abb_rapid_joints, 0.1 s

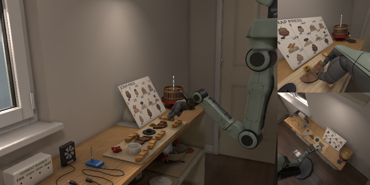R joints -9 -1 130 -9 -77 64, 597 86 874, 45 48 -75, 73 -68 0, 14, tips 19 33 149, 21 80 150, 8 52 90, -14 48 79. Torso joints 542. Camera -533 1279 1408, 75 -63 -22, -65 -76 -4
MoveAbsJ [-8.9,-1.3,130.3,-9.0,-76.6,63.9], vmax, fine, tool0;
g_MoveTo 14.2;
Set_thumb [19.4,32.8,148.5];
Set_index [20.7,79.7,150.1];
Set_middle [8.0,52.4,89.6];
Set_ring [-13.5,48.3,79.3];
Set_torso [542.5];

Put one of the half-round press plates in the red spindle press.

MoveAbsJ [-10.9,-0.7,126.5,-10.6,-73.8,66.5], vmax, fine, tool0;
g_MoveTo 14.5;
Set_thumb [19.3,33.2,148.3];
Set_index [20.2,80.3,150.3];
Set_ring [-13.5,48.2,79.3];
